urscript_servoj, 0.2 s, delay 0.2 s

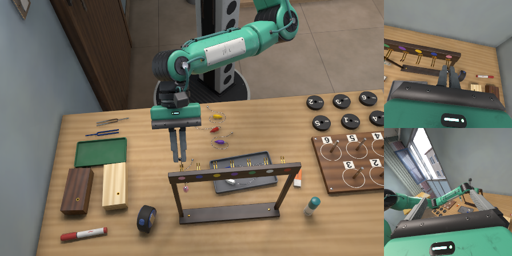R joints 39 -4 -24 109 -96 77 -18, 489 131 1429, -15 99 -7, 97 13 -22, 110. L joints 13 39 -2 96 4 -79 -126, 620 597 1099, 46 54 -70, 77 -64 1, 7. Torso joints 892. Camera 818 902 1770, -34 -43 -84, -73 68 -5
servoj([0.6808, -0.0684, -0.4212, 1.9084, -1.6831, 1.3370, -0.3187]) # right
rq_move(0) # right
servoj([0.2353, 0.6875, -0.0315, 1.6739, 0.0742, -1.3801, -2.1981]) # left
rq_move(239) # left
set_torso([0.892])

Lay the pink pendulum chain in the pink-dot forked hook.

servoj([0.2636, 0.6920, -0.0400, 1.6171, 0.0824, -1.3443, -2.2102]) # left
rq_move(240) # left
